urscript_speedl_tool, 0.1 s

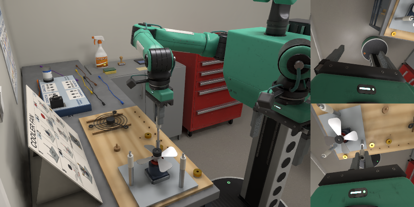R 14 419 724, 0 100 0, -45 0 89, 17. L 284 342 473, 0 100 0, -45 0 89, 110. Base. Camera 605, 0 44 90, 100 -1 0

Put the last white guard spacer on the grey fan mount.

speedl(in_tool([0.001, 0.001, 0.023, 0.00, 0.00, 0.00]), a=5) # right
rq_move(255) # right
speedl(in_tool([0.000, 0.000, 0.000, 0.00, 0.00, 0.00]), a=5) # left
rq_move(0) # left
set_base([0.000, 0.000, 0.00])
